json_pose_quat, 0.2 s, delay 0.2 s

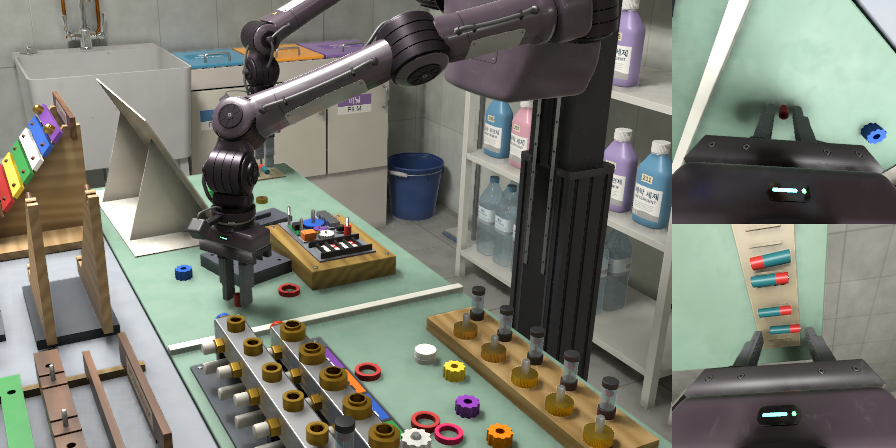R 374 -502 40, 0 0 -100, 0 -100 0, 61. L 642 134 20, 0 0 -100, 52 -85 0, 26. Base. Camera 981 1291 613, -38 -85 -37, -91 40 0
{"right": {"position": [0.374, -0.502, 0.040], "rotation": [0.001, -1.000, 0.002, -0.001], "gripper": 0.061}, "left": {"position": [0.642, 0.134, 0.020], "rotation": [0.002, -0.962, -0.271, 0.000], "gripper": 0.026}, "base": [0.000, 0.000, 0.000]}

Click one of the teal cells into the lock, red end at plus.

{"left": {"gripper": 0.009}}
